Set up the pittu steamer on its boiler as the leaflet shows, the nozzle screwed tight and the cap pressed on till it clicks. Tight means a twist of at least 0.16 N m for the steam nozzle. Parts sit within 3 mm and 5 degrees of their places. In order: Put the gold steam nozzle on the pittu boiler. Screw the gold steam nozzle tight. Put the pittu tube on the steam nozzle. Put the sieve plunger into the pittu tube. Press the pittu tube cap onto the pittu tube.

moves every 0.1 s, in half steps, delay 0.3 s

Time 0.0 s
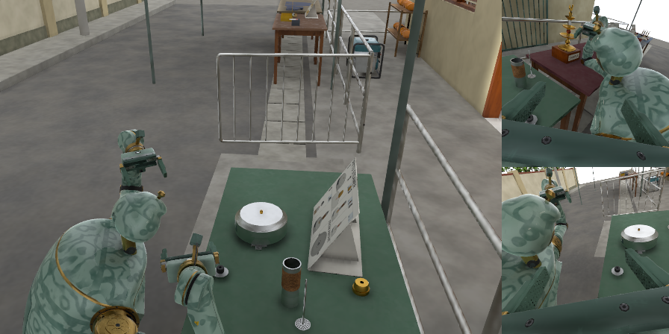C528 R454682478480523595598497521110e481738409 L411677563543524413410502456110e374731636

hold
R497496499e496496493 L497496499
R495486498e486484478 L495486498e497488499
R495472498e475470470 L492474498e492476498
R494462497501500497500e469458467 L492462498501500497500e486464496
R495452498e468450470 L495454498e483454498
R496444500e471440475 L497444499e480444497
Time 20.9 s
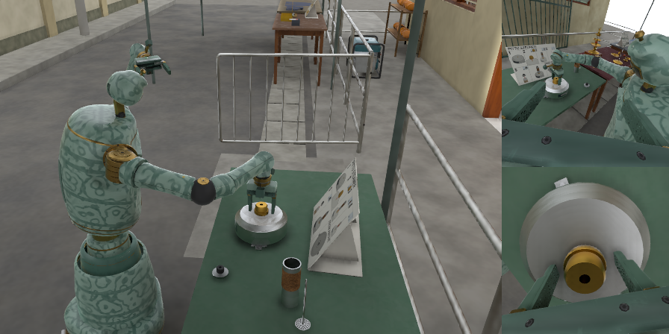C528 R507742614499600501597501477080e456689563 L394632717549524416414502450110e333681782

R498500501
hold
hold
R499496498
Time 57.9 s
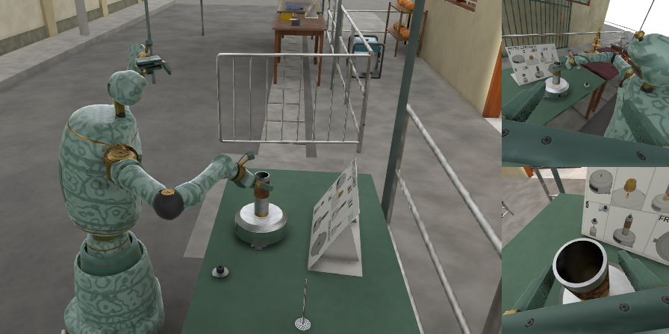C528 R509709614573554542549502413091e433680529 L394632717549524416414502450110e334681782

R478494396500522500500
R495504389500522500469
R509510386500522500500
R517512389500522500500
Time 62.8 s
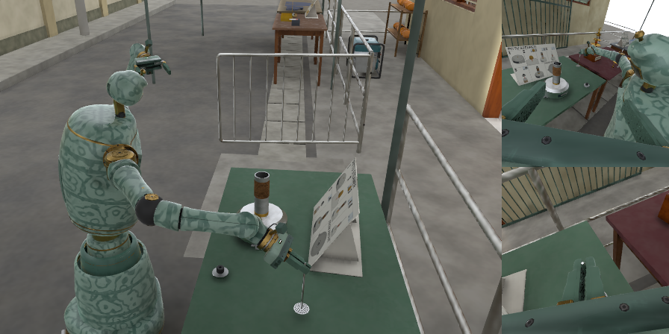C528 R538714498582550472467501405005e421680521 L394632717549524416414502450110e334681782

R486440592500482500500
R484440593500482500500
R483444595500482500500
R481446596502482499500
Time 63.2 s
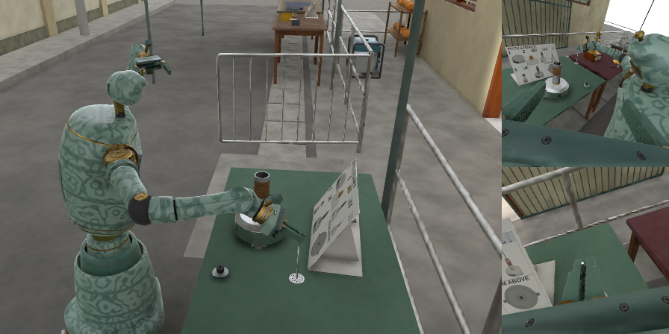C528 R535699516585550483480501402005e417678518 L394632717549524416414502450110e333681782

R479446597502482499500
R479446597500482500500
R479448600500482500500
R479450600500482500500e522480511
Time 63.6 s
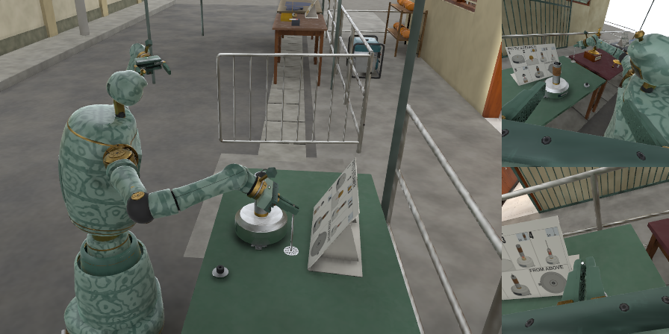C528 R531687536586550494492501400005e417676518 L394632717549524416414502450110e334681782

R476450599500482500500e525478514
R476452599500482500500e527480517
R476456599500482500500e531482520
R474454600500482500500e532476521
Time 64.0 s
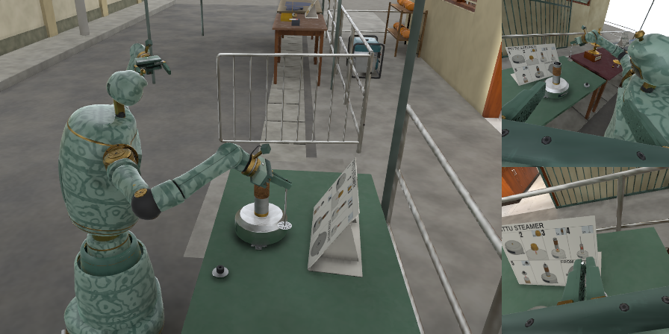C528 R527677557586550505505501400005e421674520 L394632717549524416414502450110e334680782

R471456599500482500500e530476527
R470458600500482500500e532472530
R469462598500482500500e530470531
R467464599500482500500
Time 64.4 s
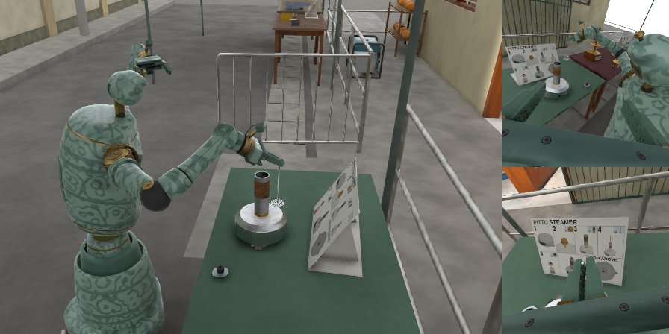C528 R522667578585550516518501402005e427669525 L394632717549524416414502450110e334680782

R465470596502482499500
R468480588502484499500
R472496567500488500500
R482506543500492500500
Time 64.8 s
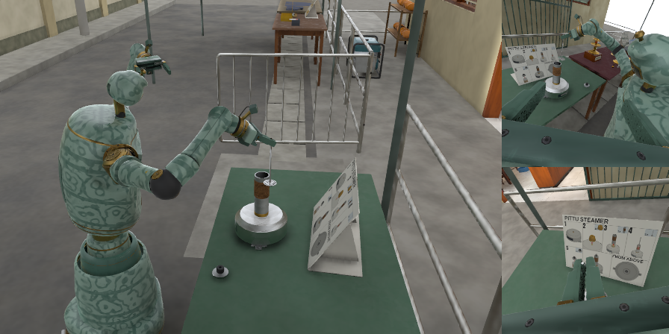C528 R515659599582551527531501405005e433663531 L394632717549524416414502450110e334681782

R489506522
hold
hold
hold
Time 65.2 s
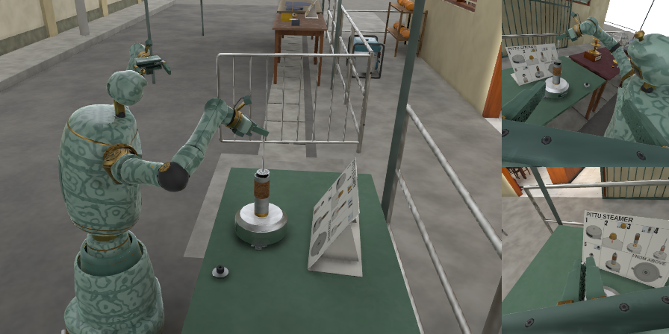C528 R510657614579550534539501408005e438660536 L394632717549524416414502450110e334681782

hold
R501508497
R502518499500498500500
R500520500
R498516501
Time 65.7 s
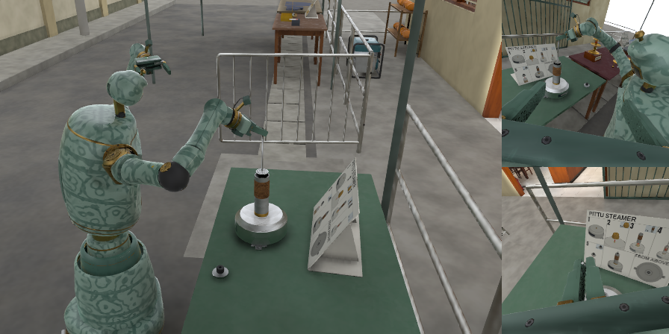C528 R510658615579550535540501408005e438661537 L394632717549524416414502450110e334681782

R497510499
hold
hold
hold
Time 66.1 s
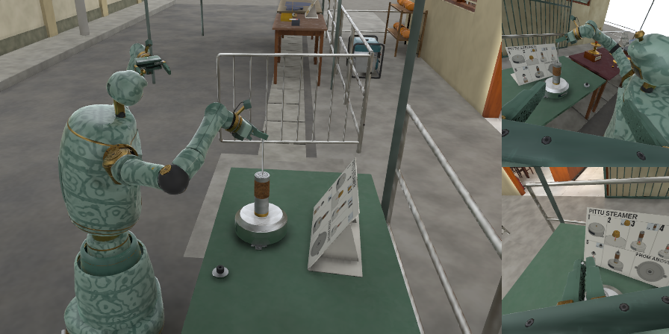C528 R510662615579550536541501409005e438662536 L394632717549524416414502450110e334681782

R498520501
R498544501
R500566500
R499578498
R497586499e492524489
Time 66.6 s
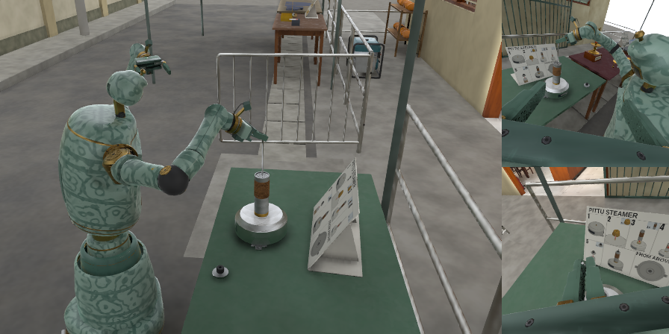C528 R510664615579550536541501409005e438663535 L394632717549524416414502450110e334681782

R497584499
R498566501
R498550501501500502500
R498536501
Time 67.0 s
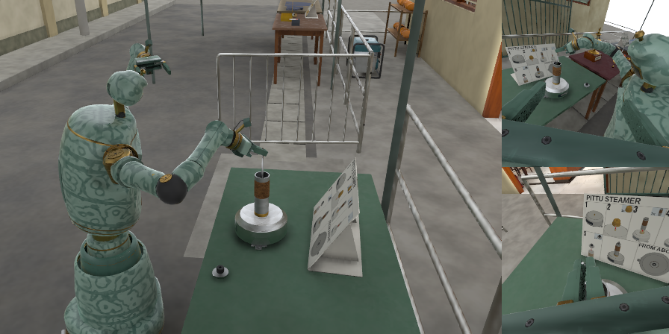C528 R510680615579550535540501408005e436670532 L394632717549524416414502450110e334681782

R497526499500500500540
R497512499500500500540
R499504498500500500538
R500500500
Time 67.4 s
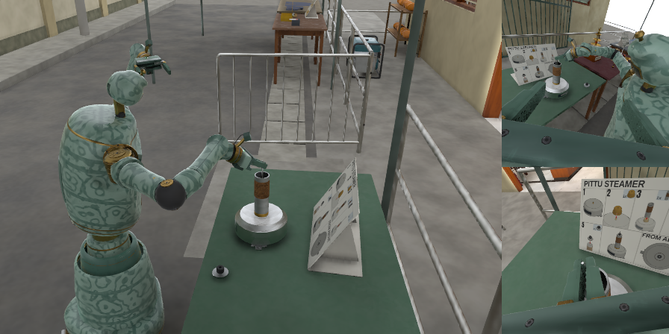C528 R510692615579550535540502408005e435674531 L394632717549524416414502450110e334681782

hold
hold
hold
R483490484500502500509
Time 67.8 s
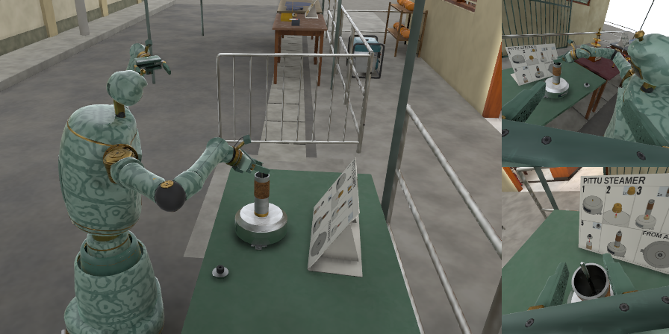C528 R510694615579550535540501408051e435674531 L394632717549524416414502450110e334681782

R466486466499502503500
R454496440498502505500
R451514422498504505500
R453536412498504505500
R455552408498504505500
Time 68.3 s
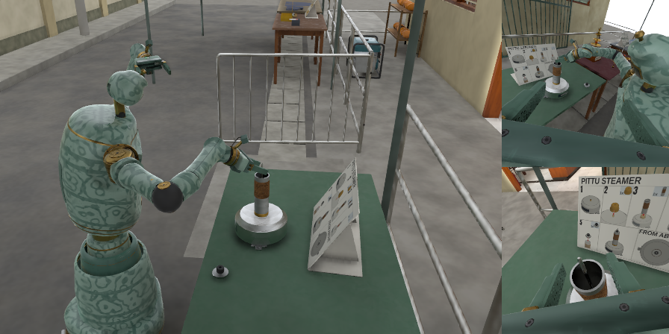C528 R506692611579551534539501408060e432674528 L394632717549524416414502450110e334681782

R459562411497504506500
R461564414497504506500
R461566419498504505500
R460568421498504505500e411512482
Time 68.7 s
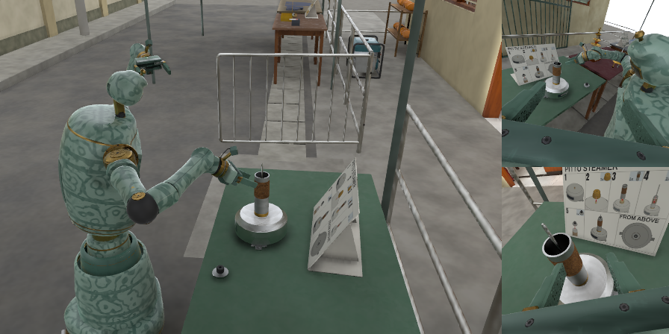C528 R497699594578554532537502407060e414678517 L394632717549524416414502450110e334681782

R459570420497504506500
R457570423497504506500
R452572424498504508500
R450570427498504505500
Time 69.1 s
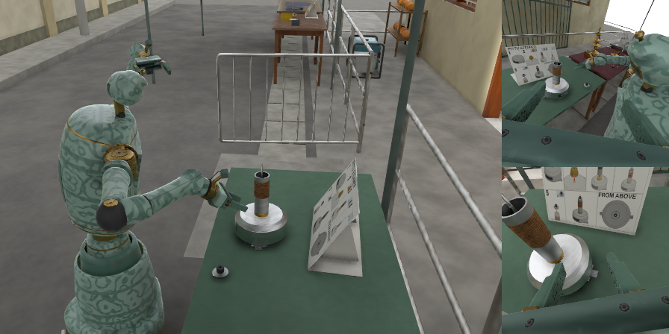C528 R488713576577558528534501406060e394680511 L394632717549524416414502450110e334681782

R446572429498504505500
R442570434498504505500
R438568440498504505500
R440562451498504505500
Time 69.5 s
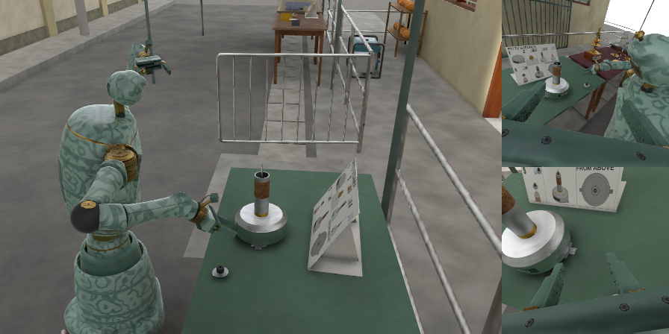C528 R479728560575561525531501405060e377679511 L394632717549524416414502450110e334681782

R456552469498504505500
R475538484
R490522494499500503500
hold
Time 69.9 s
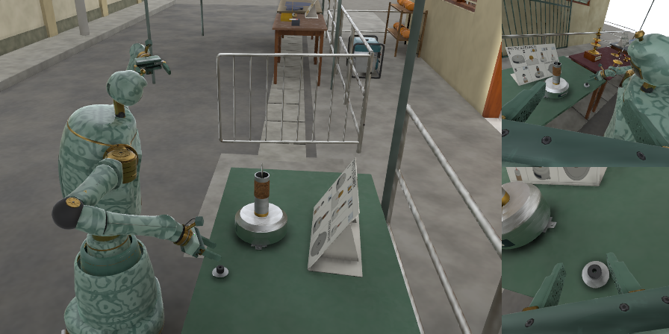C528 R466743547574564522528501404060e364677513 L393632717549524416414502450110e334681782

hold
hold
R513512502
R526526506500500500485
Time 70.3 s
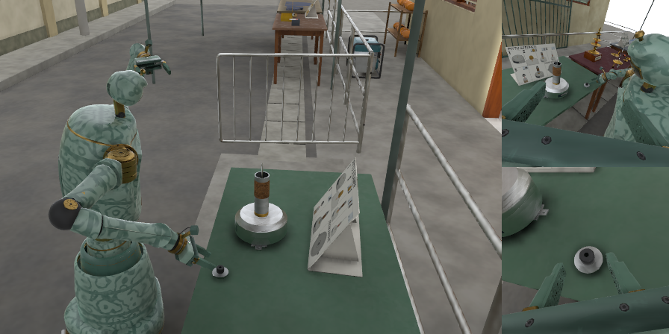C528 R463748545573565521527501404060e362679513 L394632717549524416414502450110e334681782

R532534508
R532536508
R527530508497502499500
R520524507
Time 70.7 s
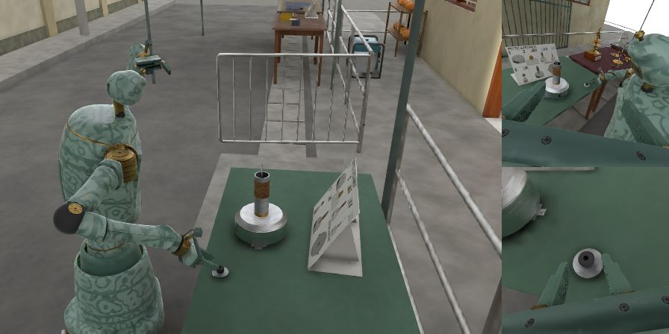C528 R466752546573565521527501404045e365682512 L394632717549524416414502450110e334681782

R511514503500500500500
hold
hold
hold
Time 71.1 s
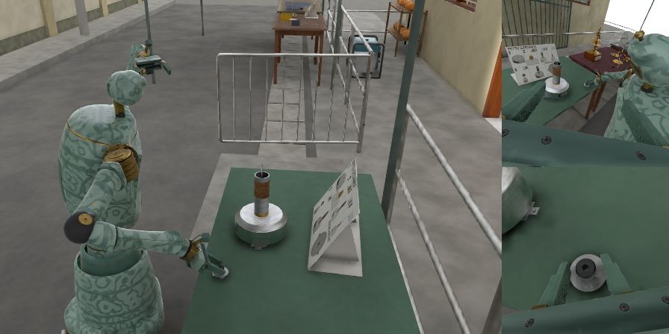C528 R472758548573565520527500404045e371690512 L394632717549524416414502450110e334681782

R500498500500500500460
R500500500500500500460
R498500501500500500470
hold
R501488502
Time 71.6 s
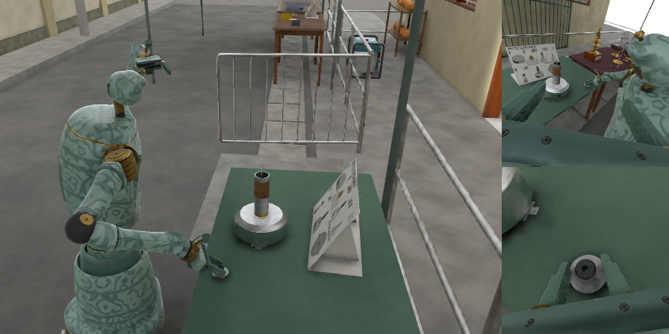C528 R472758548573565520527500404031e372690512 L394632717549524416414502450110e334681782

R504466507
R512440518
R521420530
R526410540
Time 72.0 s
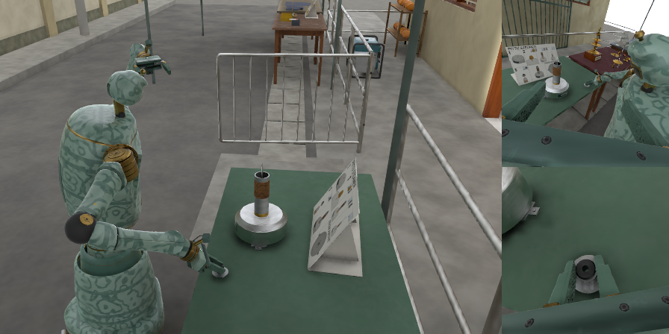C528 R472758548573566520527500404027e372690512 L394632717549524416414502450110e334681782

R531408549
R536412554
R537416557
R537416560e566498501
